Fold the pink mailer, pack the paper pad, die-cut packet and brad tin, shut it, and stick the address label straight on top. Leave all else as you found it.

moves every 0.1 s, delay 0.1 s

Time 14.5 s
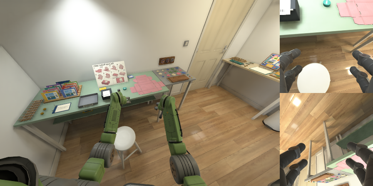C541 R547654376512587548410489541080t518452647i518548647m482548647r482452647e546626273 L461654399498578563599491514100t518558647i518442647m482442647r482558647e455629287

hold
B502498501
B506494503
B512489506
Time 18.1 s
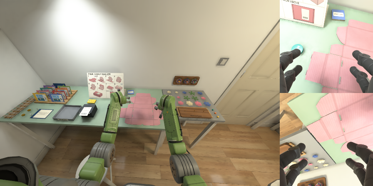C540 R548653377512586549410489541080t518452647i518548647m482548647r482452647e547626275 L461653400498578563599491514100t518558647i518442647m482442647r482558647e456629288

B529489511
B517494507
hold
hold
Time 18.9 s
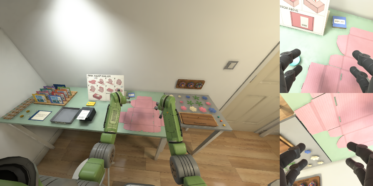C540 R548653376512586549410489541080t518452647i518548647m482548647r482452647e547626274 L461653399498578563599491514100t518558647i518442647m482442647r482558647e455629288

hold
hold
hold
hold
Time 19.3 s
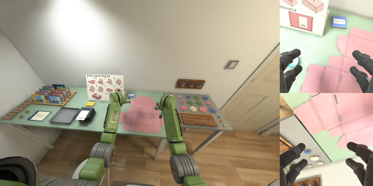C541 R547653375512587548410489541080t518452647i518548647m482548647r482452647e546626272 L461653399498578563599492514100t518558647i518442647m482442647r482558647e455629286

R500501502 L501501500
R501504506 L502504502
R501507508 L504507504
R500508510500500500500 L505508504499500500500
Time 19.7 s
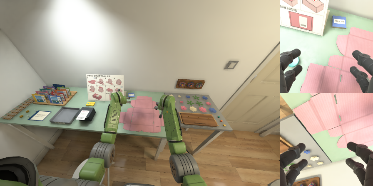C541 R548654377512587548410489541080t518452647i518548647m482548647r482452647e546626274 L461654400498578563599491514100t518558647i518442647m482442647r482558647e455629287

R500511513499500500500 L505510504
R500512516 L506511505
R500515518499500501500 L507514507500499500500
R500516520 L508517508499499500500
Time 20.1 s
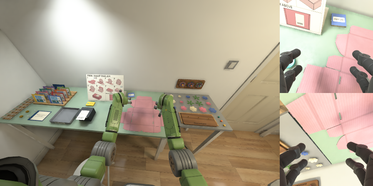C541 R548659383512587547410490542080t518452647i518548647m482548647r482452647e546625279 L463658402498579562599492514100t518558647i518442647m482442647r482558647e456629289

R501516521 L509517509
R501516521500500500500 L509517509499500499500
R501516520499500501500 L509517509
R500516520 L509517508
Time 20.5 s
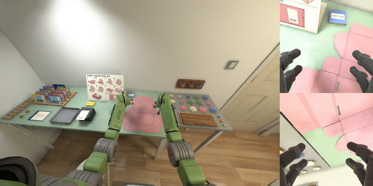C541 R548667392511588546410490542080t518452647i518548647m482548647r482452647e546623287 L467666406497580560598492515100t518558647i518442647m482442647r482558647e457628292

R500515519 L508515507499499500500
R501514518500500500500 L507513506
R501511515 L506510505
R500509511 L504509504
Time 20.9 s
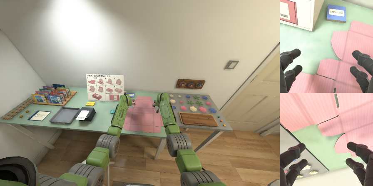C541 R548674401511589545410490542080t518452647i518548647m482548647r482452647e546620295 L471673410497580559598491517100t518558647i518442647m482442647r482558647e459627296

R500506507500500501500 L503505503
R500503504 L502504501
R500501502 L501500500500500500500
hold
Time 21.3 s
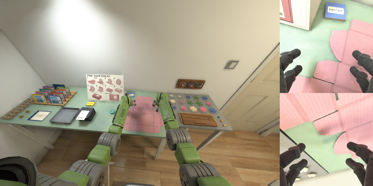C541 R548677405510589544410489542080t518452647i518548647m482548647r482452647e546617300 L472677411497580559598491517100t518558647i518442647m482442647r482558647e460626298

hold
hold
R500507498 L500508498
R500515497 L500516497
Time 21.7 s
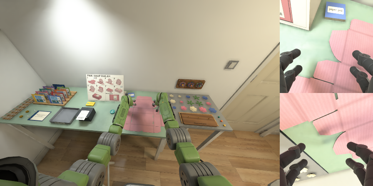C541 R548677405510589544410489542080t518452647i518548647m482548647r482452647e546617300 L472677412497581559598492517100t518558647i518442647m482442647r482558647e460626298

R500522496 L501522496
R500523495 L501522496
R500519493 L500519494
R500512492 L499512493
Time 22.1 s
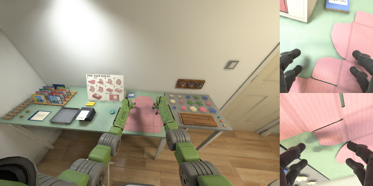C541 R548687404510589544410489542080t518452647i518548647m482548647r482452647e546619300 L472687410497581559598492517100t518558647i518442647m482442647r482558647e460628297

R499505492 L499505492
R499503490 L499504490
R499503489 L499504488499500499500
R499503488 L499504487
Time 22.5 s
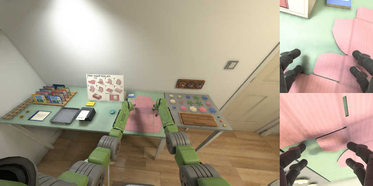C541 R548689402510589545410490542079t518453647i518548647m482548647r482452647e546622298 L472688408497580560598492516100t518558647i518442647m482442647r482558647e460630295

R499503482 L498504481
R498503474t501498500 L498504473
R497503466 L497504465
R497503462t501498499 L496504461
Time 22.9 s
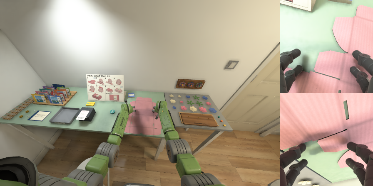C541 R547689393511589545410490542079t518453647i518548647m482548647r482452647e546627290 L471688400497580559598492516100t518558647i518442647m482443647r482558647e459634288

R497503460t502498499 L496504460m500499500
R497503462 L497504461
R497503466t501498500 L497504465
R498503471 L497504470
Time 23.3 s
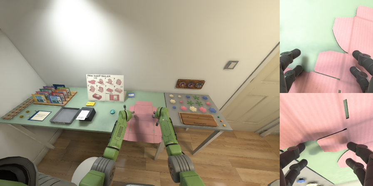C541 R546689379511589545410490542080t519452646i518548647m482548647r482452647e546634275 L470688385497580560598492516100t518558646i518442647m482442646r482558647e456640273

R499503478 L498504477m500498500
R499503486t501498501 L498504485
R499503492 L499504492
R500503496
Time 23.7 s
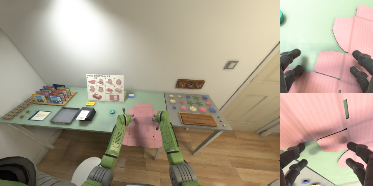C541 R545689371511589545410490542080t519452646i518548647m482548647r482452647e546637267 L469688377497580560598492516100t518558646i518442647m482443646r482558647e455642265

hold
hold
R500496498t500505499i500495499m500495499r500505499 L501499498499500499500
R499488497500499500500t500510493i500490492m500490492r500510492 L503494500497501499500
R496481494500493497500t499511490i500488488m500488488r500512488 L511490505491503500500
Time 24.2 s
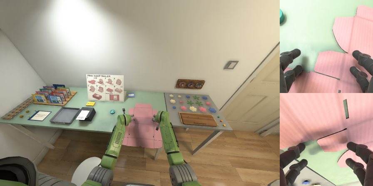C541 R545688371510589544410490542078t519452646i518547647m482547647r482453647e546637266 L469688377497581559598492516100t518558646i518442647m482442646r482558647e455642265

R491482487499486494500t500510488i500489486m500489486r500511486 L519488507485505502500m500501500
R487490480498480490500t500503495i500496493m500496493r500504493e499496483 L528493507478508503500e508487525
R485498474498475488500t500501498i500497495m500497495r500503495 L533498507474511503500
R483502471498473487500e500501486 L534501509471512502500e523453568
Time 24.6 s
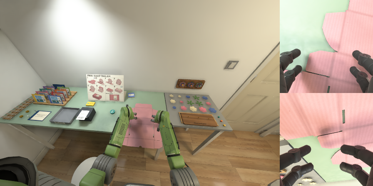C541 R541682366510589545403499524050t519466634i518532633m482532633r482468633e546636261 L477685378499591542600497509100t518558646i518442647m482441646r482558647e459637278

R482502472498473487500t500502497e501502475 L532502508473511501500e513464540
R483502472499473487500t500504496e501501486 L524508504480508500500e518458549
R483503470499472487500t500503501i500495499m500495499r500505499e504502475 L516511502486506500500
R482500471499472487500t500499501i500500501m500500501r500500501e505498475 L507509501
